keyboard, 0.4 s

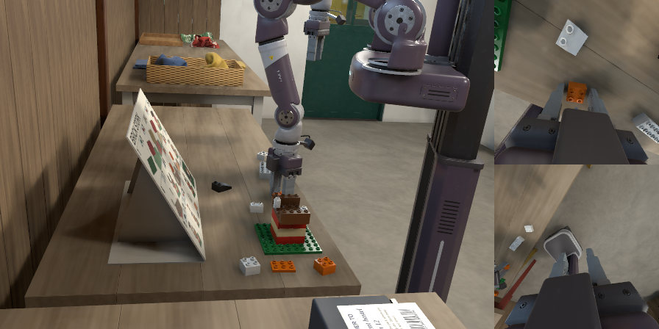R 248 202 1656, 0 100 0, 54 0 84, 37. L 125 506 1138, 0 100 0, -48 0 88, 47. Base. Camera 525, 2 35 94, 100 -7 0

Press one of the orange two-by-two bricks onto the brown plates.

L> x40
